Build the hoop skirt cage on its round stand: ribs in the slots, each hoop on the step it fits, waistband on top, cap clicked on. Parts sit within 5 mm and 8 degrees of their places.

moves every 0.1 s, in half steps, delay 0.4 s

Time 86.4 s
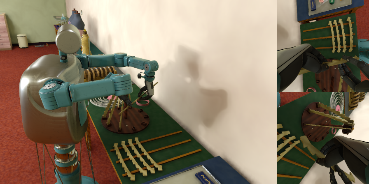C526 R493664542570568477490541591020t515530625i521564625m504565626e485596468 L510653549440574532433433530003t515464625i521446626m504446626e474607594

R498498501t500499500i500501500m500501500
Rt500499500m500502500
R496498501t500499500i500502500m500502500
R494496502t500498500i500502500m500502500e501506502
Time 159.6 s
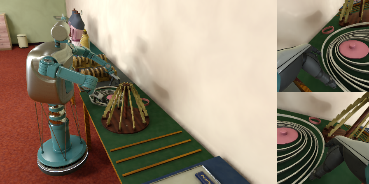C526 R426725655509594533597500474072t515487622i515603624m506543574e421648587 L449725740491594467403500526072t514513622i515396624m506457575e368646775

Rt502503501 Lt503495501i502509502
R503496503t502505501i503504499 L500498494t504494501i502509502
R504488501t504505501i502504499 L502490493i502507502
R510468497t505504501 L505472488t505496501i502507502
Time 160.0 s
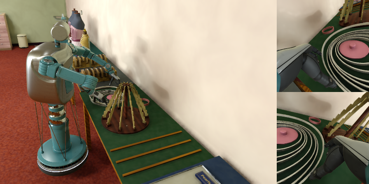C526 R426725655508594533597500474071t515487622i515603624m506543574e422648587 L449725741491594467403500526071t515514622i515399625m506457575e368646775

R520442490t506502501 L511444482498498501500t508499500
R528418483502498499500 L518422476t506499500
R533404478t507502500i501499500 L523406470t505499500
R535398477501496498500t508502500 L524400468499498502500i501504500
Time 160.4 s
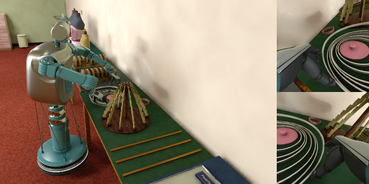C526 R427722655508594533597500474070t513491622i516608623m506543574e422646585 L449722740492594467403500525064t516509623i515404626m506457575e368645775

R536396475t508502501i501498501 L525398465499496502500
R537396470500498500500t508501501 L524400462i502503500
R536396466500498500500t508502501 L524400460500498500500t504498500i502504501e520478498
R535398465t509502501i501498501 L522400456500496500500i502505502e527480494
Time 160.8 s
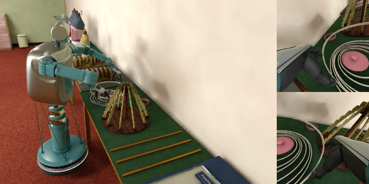C526 R433704650508594533597500476070t514491622i516608623m506543574e425632576 L454703736492594467403500524064t517509622i516405626m506457575e368639777

R537400462502498499500i501498500 L523402451t503499500e535486490
R536402458502496499500 L522404448498498501500i501505501e542490486
R536404452500496500500i501498500 L523406443498498501500e547488482
R536408446 L523408437498496501500i502503500e552486478
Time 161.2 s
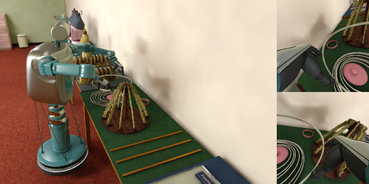C526 R440682642507594533598500478070t514490622i516607623m506543574e422615563 L460682729493594467402500521063t516509622i516404626m506457575e372634777

R536412439502498499500t509503501i501498501 L522414433
R537420433502496499500t509503500i501496501 L522422425498496501500i502502501
R538428424500496500500i500494502 L523430416500496500500i502503501
R538442416500496500500t507503500i500493502e443494440 L521442408500496500500
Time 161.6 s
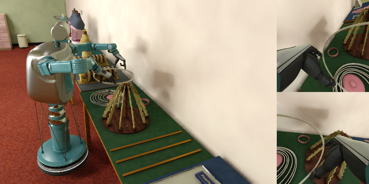C526 R448663631506594533598500481070t515489622i516605623m506543574e413603548 L465662718494594467402500519064t515509622i515405626m506457575e382632773

R540460409t508502500i501492502e443504442 L521460400498496501500
R538482403502498499500t507501500i501492502e447518449 L521484394498496501500
R536506402500496500500t506501500i502492502e450528452 L520508392i503503501
R535530406499496498500t505501500i501492502 L520530396499496498500
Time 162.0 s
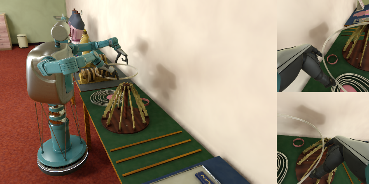C526 R455648615505594534599501485067t516491622i515602624m506543574e401601534 L470648702494594467401500515064t515509622i515404626m506457575e395628765

R531550416 L517548403
R527566423502498499500i502492502 L516566412498498501500
R528578431500496500500 L517578422498498501500i502502500
R527588442t505503501 L519588430e522538454
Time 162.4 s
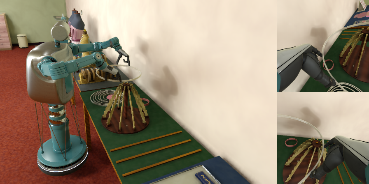C526 R463648594504594534599500488066t516490622i515598625m506543574e390606523 L475649682495594467401499512064t515509622i515404626m506457575e407628753

R525592451500498500500t504503501 L519594436e516540456
R524596455 L517596443498500499500i502502501e512544457
R524598462502498499500i503494501 L516598449498498499500i502503501
R524602468 L518602455
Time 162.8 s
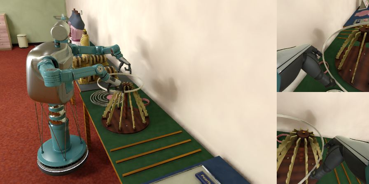C526 R469664578504594534599500489065t516489622i515596626m506543574e386614519 L479664667496594467401499510064t515509622i516404626m506457575e413635743

R526604474t504502500e530526516 L522604460
R525602480500498500500 L519602465499500498500
R523596485 L516596470
R516586491i503494502 L512584476i503503501
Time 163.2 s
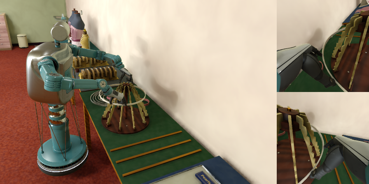C526 R475685569503594534600500490065t516490622i515596626m506543574e387621520 L483685658496594466400499509064t515509622i516404626m506457575e415645734

R510570497 L506570484e495526470
R503556503 L501558489e496518478
R500548506 L499548490
R500542506i502496501 L497542490i502503501
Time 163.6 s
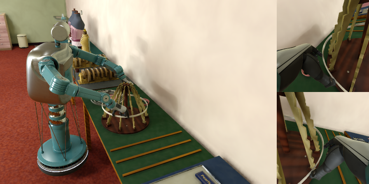C526 R479705564503594534600501491064t516490622i515596626m506543574e394627524 L487705653496594467400499509064t515509622i516404626m506457575e415654725

R500536508i502497500 L498536492
R500532508i502498500 L498530492
R500526508 L497526490i502503500
R498518509i502498501 L497518490
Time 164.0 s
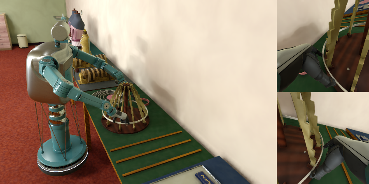C526 R480716564503594534600500491064t516491622i516595627m506543574e397632527 L488716653497594467400500508064t516509622i516404626m506457575e414658722

R500512506 L497510490i501502500
Ri502497501 Li501503501
L497506490i501503501
Li501504501
